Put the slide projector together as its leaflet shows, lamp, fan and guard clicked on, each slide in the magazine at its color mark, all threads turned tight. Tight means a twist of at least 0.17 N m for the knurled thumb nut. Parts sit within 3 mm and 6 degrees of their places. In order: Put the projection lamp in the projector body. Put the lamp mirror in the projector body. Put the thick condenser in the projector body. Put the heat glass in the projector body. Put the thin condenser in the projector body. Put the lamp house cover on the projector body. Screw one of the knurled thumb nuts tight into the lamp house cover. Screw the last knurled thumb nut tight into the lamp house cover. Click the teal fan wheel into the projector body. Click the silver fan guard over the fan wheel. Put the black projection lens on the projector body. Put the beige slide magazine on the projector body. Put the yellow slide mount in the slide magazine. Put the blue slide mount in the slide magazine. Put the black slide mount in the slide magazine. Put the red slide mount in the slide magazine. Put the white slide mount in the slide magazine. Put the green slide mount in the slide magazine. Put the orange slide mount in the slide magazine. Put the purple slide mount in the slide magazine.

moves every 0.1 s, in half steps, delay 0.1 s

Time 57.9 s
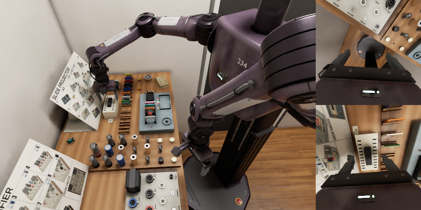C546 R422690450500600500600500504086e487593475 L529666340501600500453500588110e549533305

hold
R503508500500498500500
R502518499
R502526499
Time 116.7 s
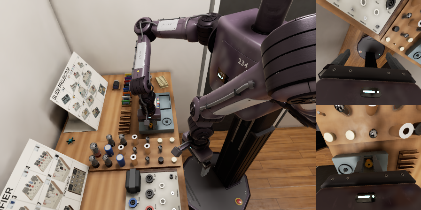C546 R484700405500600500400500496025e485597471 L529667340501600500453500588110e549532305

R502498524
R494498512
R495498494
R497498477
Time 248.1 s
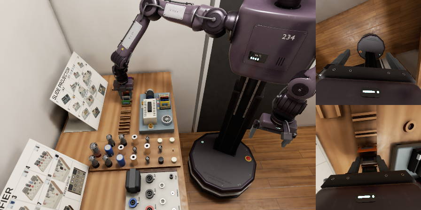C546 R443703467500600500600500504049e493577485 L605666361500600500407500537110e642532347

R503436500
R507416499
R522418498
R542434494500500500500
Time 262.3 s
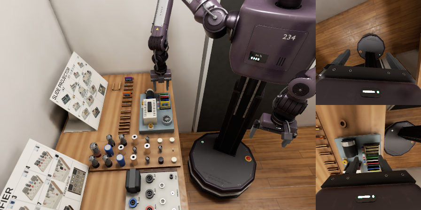C546 R492682463500600500600500504059e515552502 L605666361500600500407500536110e642532347

R410504526
R409510527e477524493
R409510527
R410510526
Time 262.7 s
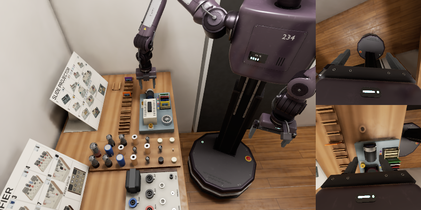C546 R471685469501600500600499505064e510557500 L605666361500600500407500537110e642532347

R412510528
R409514527
R410518526
R421528523
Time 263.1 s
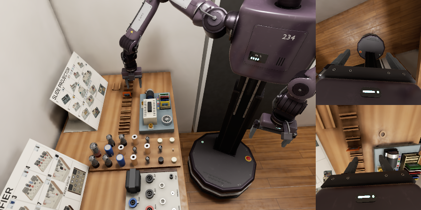C546 R451689474501600500600499504064e502564495 L605666361500600500407500537110e642532347

R434534520
R462534513
R487526506
R500512503
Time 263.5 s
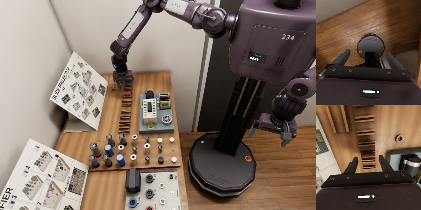C546 R443696476501600500600499505064e496572490 L605666361500600500407500537110e642532347

hold
hold
hold
R501508502
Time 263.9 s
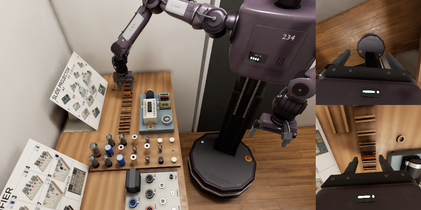C546 R443696477500600500600500504064e496572490 L605666361500600500407500537110e642532347

R500518500
R502524499
R503526500
R504524502
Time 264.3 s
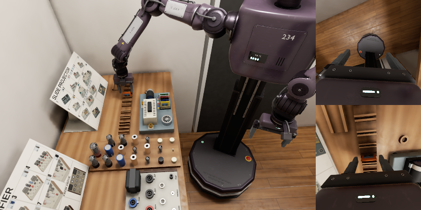C546 R443701477500600500600500505064e494575487 L605666361500600500407500537110e642532347

R504518502
R503508500
hold
hold
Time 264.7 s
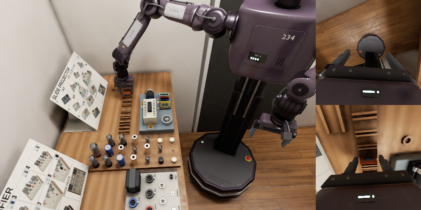C546 R443704477500600500600500505064e493577486 L605666361500600500407500537110e642532347

R503498500501500502474
hold
hold
hold
hold
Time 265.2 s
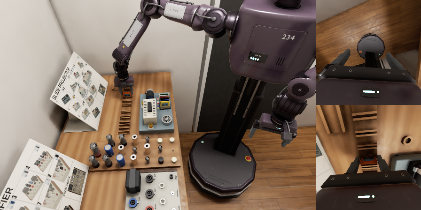C546 R443704476500600500600500505049e493577486 L605666361500600500407500537110e642532347

hold
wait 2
R501484502
R501468502
R503444500
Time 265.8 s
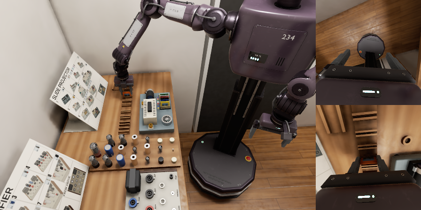C546 R443702477500600501600500504049e494575488 L605666361501600500407500537110e642532347

R506424501
R514422499
R527434496e530464527
R554450487e536466532
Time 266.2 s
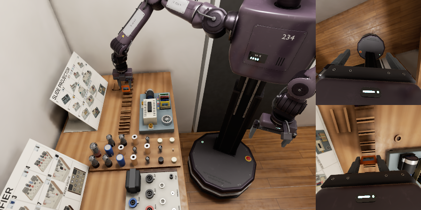C546 R445687476499600500600501505049e501565494 L605666361500600500407500537110e642532347

R579466483
R593480481
R597488480
R599492479
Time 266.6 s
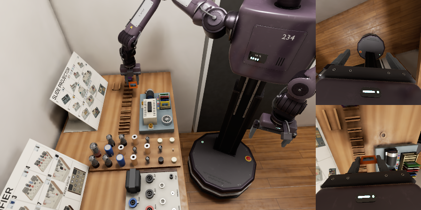C546 R462680472499600501600501505049e510557500 L605666361500600500407500537110e642532347

R599492479
R599492479
R597494480
R596500479e524490514
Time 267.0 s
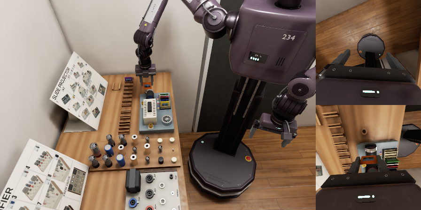C546 R486679467499600501600501504049e517551503 L605666361500600500407500537110e642532347

R595508480
R574524484
R549538491
R525538496499498498500
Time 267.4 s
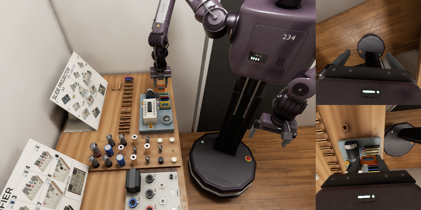C546 R501683463500600500600500505049e517553504 L605666361500600500407500537110e642532347

R507530499
R503516500
hold
hold
